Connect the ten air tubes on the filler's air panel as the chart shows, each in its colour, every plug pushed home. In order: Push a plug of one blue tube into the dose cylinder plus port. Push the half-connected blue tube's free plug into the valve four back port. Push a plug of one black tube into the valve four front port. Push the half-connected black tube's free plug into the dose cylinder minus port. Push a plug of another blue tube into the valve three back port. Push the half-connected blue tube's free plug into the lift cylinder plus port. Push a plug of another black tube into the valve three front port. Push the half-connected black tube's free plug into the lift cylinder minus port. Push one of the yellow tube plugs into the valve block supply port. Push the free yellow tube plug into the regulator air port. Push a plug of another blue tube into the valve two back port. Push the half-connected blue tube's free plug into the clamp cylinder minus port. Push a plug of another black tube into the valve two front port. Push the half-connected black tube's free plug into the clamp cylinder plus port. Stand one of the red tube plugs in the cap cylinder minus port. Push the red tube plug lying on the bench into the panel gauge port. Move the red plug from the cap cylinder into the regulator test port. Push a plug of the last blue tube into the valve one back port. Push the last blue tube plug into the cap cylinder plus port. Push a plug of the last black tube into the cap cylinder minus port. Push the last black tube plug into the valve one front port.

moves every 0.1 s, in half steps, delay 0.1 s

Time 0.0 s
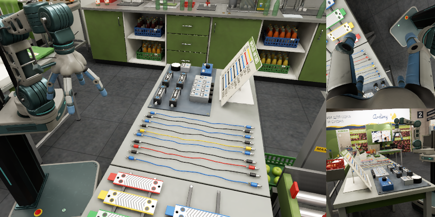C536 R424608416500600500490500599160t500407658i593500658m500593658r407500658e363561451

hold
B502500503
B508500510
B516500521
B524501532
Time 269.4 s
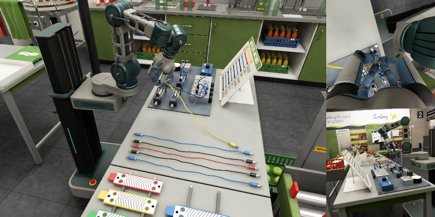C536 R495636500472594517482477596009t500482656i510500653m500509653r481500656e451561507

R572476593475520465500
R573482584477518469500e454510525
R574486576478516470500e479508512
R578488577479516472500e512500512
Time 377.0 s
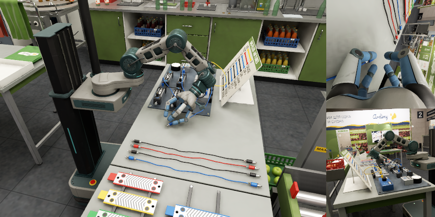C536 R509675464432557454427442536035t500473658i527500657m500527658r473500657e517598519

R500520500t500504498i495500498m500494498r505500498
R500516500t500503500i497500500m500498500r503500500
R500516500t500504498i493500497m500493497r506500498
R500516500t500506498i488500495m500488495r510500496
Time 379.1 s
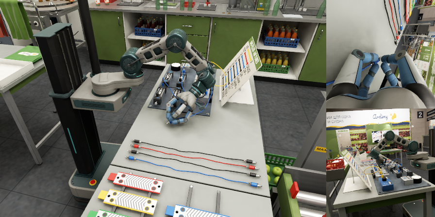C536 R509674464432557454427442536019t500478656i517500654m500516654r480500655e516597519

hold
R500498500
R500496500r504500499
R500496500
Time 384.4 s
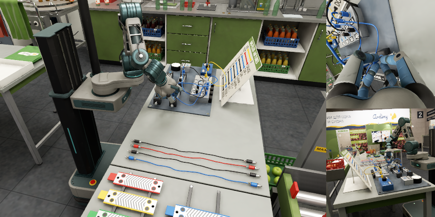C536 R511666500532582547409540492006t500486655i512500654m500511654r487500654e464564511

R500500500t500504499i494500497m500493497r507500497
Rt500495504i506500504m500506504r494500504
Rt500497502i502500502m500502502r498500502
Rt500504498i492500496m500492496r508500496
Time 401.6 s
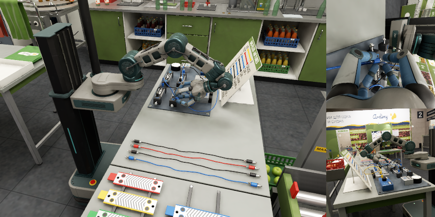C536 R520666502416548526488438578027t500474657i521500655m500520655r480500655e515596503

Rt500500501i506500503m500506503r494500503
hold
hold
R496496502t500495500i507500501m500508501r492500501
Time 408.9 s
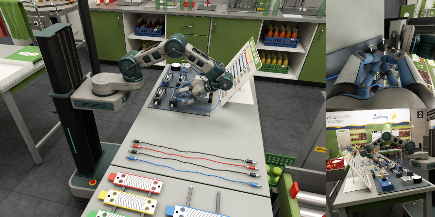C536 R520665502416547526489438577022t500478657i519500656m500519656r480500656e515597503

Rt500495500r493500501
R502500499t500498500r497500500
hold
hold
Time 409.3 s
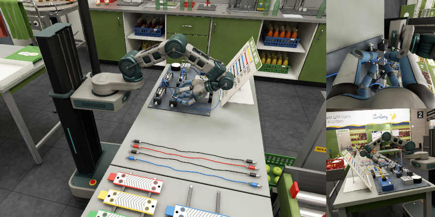C536 R520664502416547526489438577033t500474657i526500658m500526658r474500657e516597503

hold
R502502499t500502499i496500498m500496498r503500499
R501506497t500508497i487500495m500487495r511500496
R500510496t500503499i495500498m500495498r504500499
R498514496t500508497i488500495m500488495r512500495
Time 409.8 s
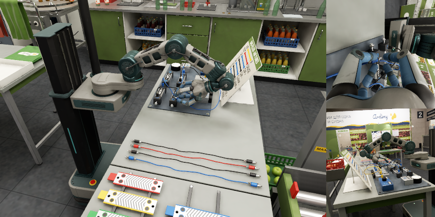C536 R521666501416547526489438577020t500479655i519500655m500518655r480500655e516598502

R499514498t500496501i505500502m500505502r495500502
R500510500t500502499i497500499m500497499r504500499
R501508502t500502499i497500499m500497499r504500499
R499504503t500502500i498500500m500498500r503500500
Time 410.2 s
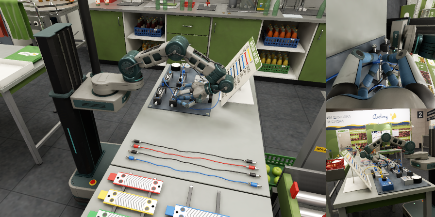C536 R521668501416547526489438577018t500479655i517500654m500516654r482500655e517600502

R499502503m500499500r501500500
Ri501500501
Rt500502500r502500499
Ri499500500m500499500
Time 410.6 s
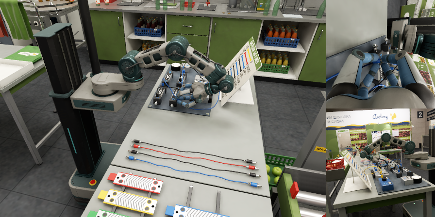C536 R521668501416547526489438578017t500479656i516500654m500515654r482500655e517600502

hold
Rt500502499
Rt500503499i499500500r503500499
hold
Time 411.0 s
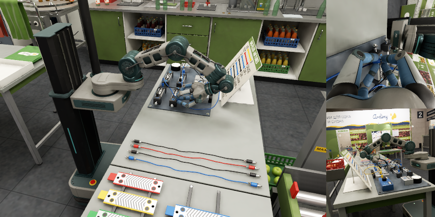C536 R521668501416547526489438578016t500480656i515500654m500514654r482500655e517600502

hold
R500498500
R502494499
R502488499m500499500
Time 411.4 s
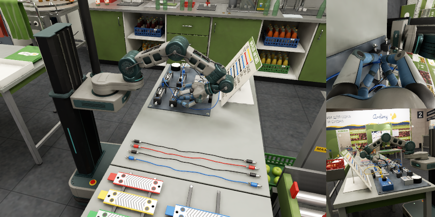C536 R521668501416547526489438577015t500480656i515500654m500514654r482500655e517600502

R500482500
R498476501i499500500r503500499
R496474502t500502499i497500499m500498499r504500498
R496484502t500503499i496500498m500497498r504500498
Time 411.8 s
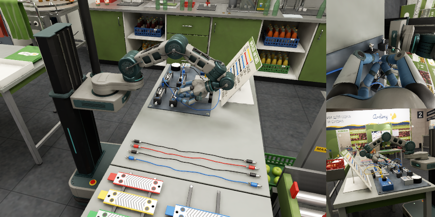C536 R521663502416547526489438578012t500482655i514500654m500513654r485500654e515597503

Rt500496502i505500503m500506503r494500503
Rt500499503i503500504m500504504r497500504
R500500500m500503504
Rt500503501r501500502
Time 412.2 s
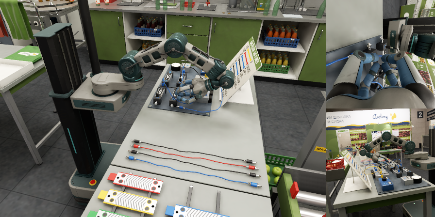C536 R521662502416547526489438577017t500481657i516500657m500517657r483500657e515596503

Rt500506497i491500496m500492496r508500496
Rt500502500i500500499m500499500r501500500
Ri501500500m500501500
Ri504500502m500503502
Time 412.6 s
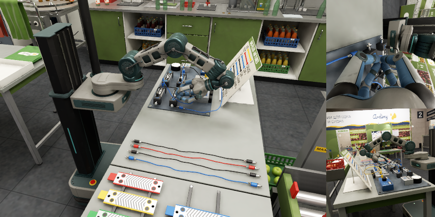C536 R521662502416547526489438577011t500484657i515500657m500515657r485500657e515596503

Rt500495500i506500501m500506501r494500501
R508502488498502495500t500489500i512500501m500512501r488500501
R516504473494506487500i511500500
R517516468494510481500m500508500r492500500
R510530474492510477500
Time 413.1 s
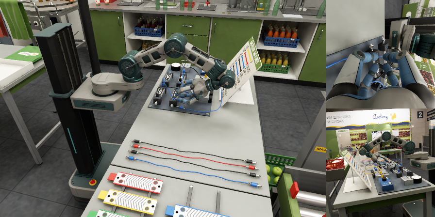C536 R523663498420553528488440579032t500474657i525500658m500525658r475500658e514596500

R505540487494506483500t500499500
R500542496
R499538498
R500528500499500498500t500503500i497500500m500497500r503500500
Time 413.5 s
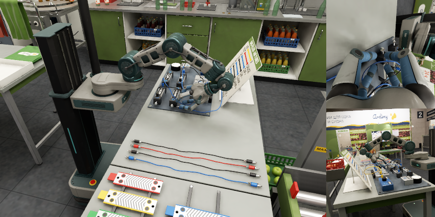C536 R524672495426561529486444581035t500473657i527500657m500527657r473500657e514597499

R500520500t500503499i496500499m500495499r504500499
R498516501t500502500i498500500m500498500r502500500
R500516500t500504499i495500498m500494498r504500499
R500518500t500506498i490500496m500489495r507500497
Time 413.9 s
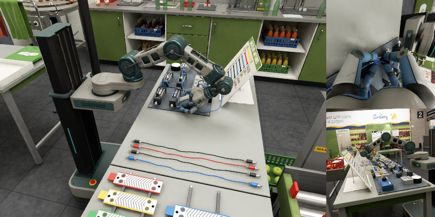C536 R524676495427562529485444581028t500477656i524500657m500524657r479500655e515598499

R498518501t500509497i484500493m500484493r512500495
R498514501t500509496i484500492m500484492r513500494
R502494499i489500495m500490495
R505472498
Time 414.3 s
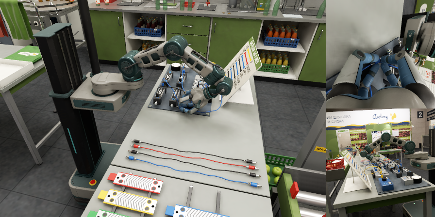C536 R524676495427562529485444582011t500481655i511500651m500510651r483500654e515598499

R504470498t500507497i497500499m500497499r511500495
R500482500t500504499i502500502m500502502r506500498
R500496500t500502500i504500503m500504503r503500500
Ri504500502
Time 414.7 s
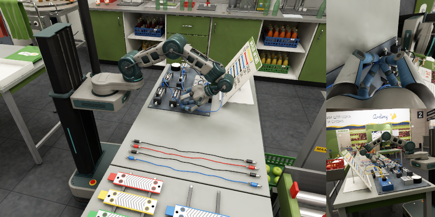C536 R525672495427562529485444582013t500480656i512500653m500512652r482500655e514596499

Rt500504499i502500501m500501501r505500498
Ri499500500
hold
hold
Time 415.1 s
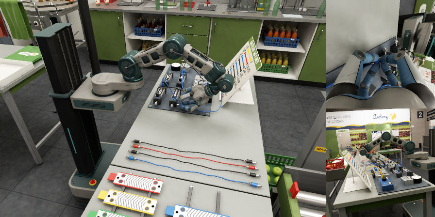C536 R525672495427562529485444582014t500480657i514500654m500514654r481500656e514596499

R499502492504496498500
R494506483512492497500t500505499m500499500r507500498
R492510477517488494500
R493512479517486494500t500505498i498500499m500498499r508500497
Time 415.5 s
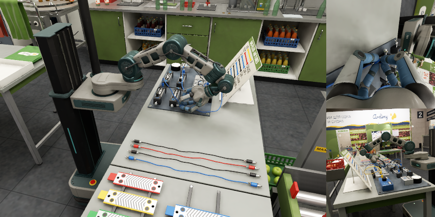C536 R524673493426561529481440578014t500481657i513500654m500513654r481500656e514597496

R495514485515488495500t500506496i497500498m500496498r510500495
R498518490511492495500t500505497i499500499m500498499r508500496
R498514495507496497500t500504498m500499500r507500497
R499506498i501500500m500501500
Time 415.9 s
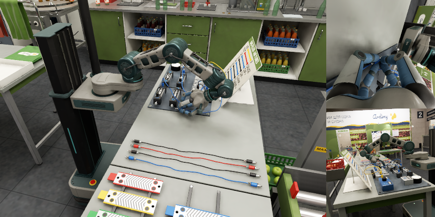C536 R523676490426561530473433569011t500481656i512500653m500512653r481500656e514600493

R500504500t500503499i502500501m500502501r505500498
Rt500499500i506500502m500506502r501500499
R500506500t500497501i509500504m500509503r497500501
R500510500t500497501m500508503r497500501
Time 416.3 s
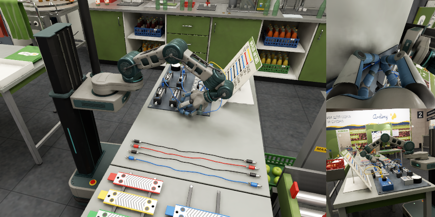C536 R523676490426560530473433569015t500481656i515500654m500515655r481500656e514600493

R500510500t500497501r497500501
Rt500498501i499500501m500499501r500500502
Ri496500501m500497501r501500502
Rm500496500r496500502
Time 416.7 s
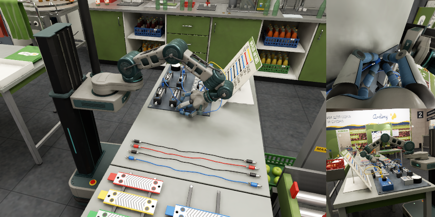C536 R523677490426560530472432568024t500477658i520500657m500520657r482500656e514600494

Rt500503499i498500499m500498499r499500500
R499506498t500507497i492500495m500492495r508500496
Rt500512494i486500491m500486491r515500492
Rt500513494i484500491m500484491r517500491
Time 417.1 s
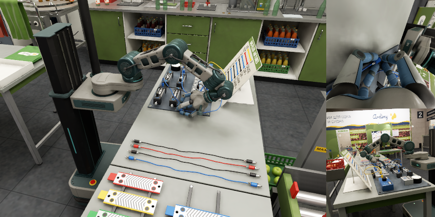C536 R523677490426560530473432568017t500478657i514500655m500515655r482500656e514600493

Ri489500493m500489494
Ri492500495
hold
hold
R500488500498500501500
